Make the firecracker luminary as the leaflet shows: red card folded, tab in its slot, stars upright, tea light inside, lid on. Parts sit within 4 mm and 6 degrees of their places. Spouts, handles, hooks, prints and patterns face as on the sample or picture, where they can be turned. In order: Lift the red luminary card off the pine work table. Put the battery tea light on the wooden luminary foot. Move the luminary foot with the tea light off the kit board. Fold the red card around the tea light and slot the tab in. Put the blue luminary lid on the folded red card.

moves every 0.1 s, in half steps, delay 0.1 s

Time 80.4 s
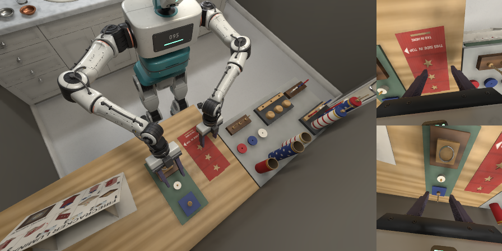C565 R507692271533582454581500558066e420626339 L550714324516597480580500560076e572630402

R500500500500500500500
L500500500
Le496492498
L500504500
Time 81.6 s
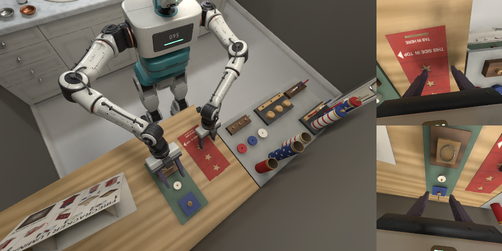C565 R507692271533582453582500558066e420626339 L551724325516597480580500560076e572635402

L500508500
L500510500
L500510500500500500496
hold
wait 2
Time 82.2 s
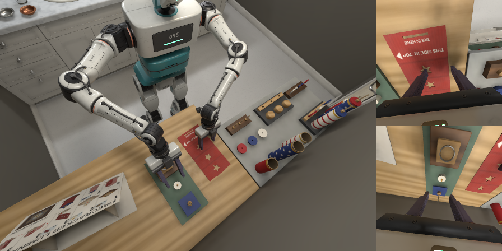C565 R506692271533582453582500558066e420626339 L551724325516596479580500560076e572635402

L500510500502500501496
hold
L502510501500500500496
hold
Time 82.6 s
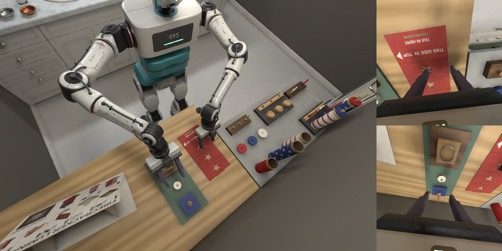C565 R506692271533582453582500558066e420626339 L551724325515597479580500560070e572635402

L500510500500500500496
hold
L500510500500500500496
hold
L500510500500500500496
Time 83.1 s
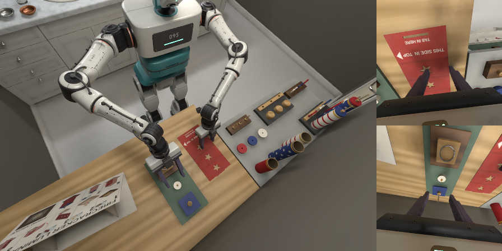C565 R507692271533582453582500558066e420626339 L551724325516596479580500560065e572635402

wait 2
L500506500
L500502500
L500488500
L501470498
L502446494500498500500e499470502
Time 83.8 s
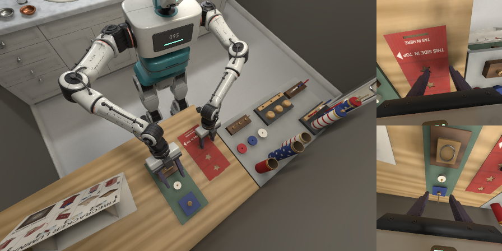C565 R507692271533582453582500558066e420626339 L551723325516597479580500560065e572635402

L504432491502496501500e493462501
L506422481502492501500
L509416473500488500500
L510420471500486500500
